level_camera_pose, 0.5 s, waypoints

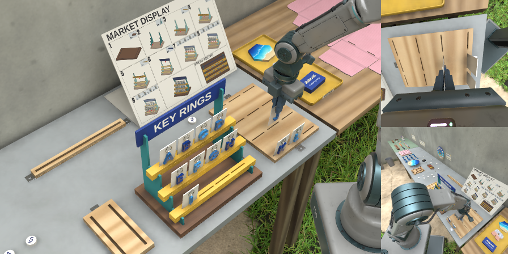R 252 1001 1066, -4 100 5, 66 6 -75, 3. Base. Camera 1895, 0 71 70, 100 0 0
R563750516496600505566506425003 B500500500

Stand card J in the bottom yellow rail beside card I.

R553738492491599506566510426000
